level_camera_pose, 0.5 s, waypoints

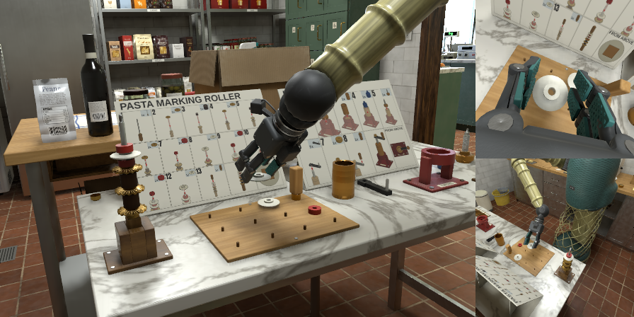R 31 244 808, -38 71 60, 84 0 54, 52. Camera 373, -1 27 96, 100 4 0
R508561452462571560584500554052

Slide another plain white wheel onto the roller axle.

R477528437462571560584500554042
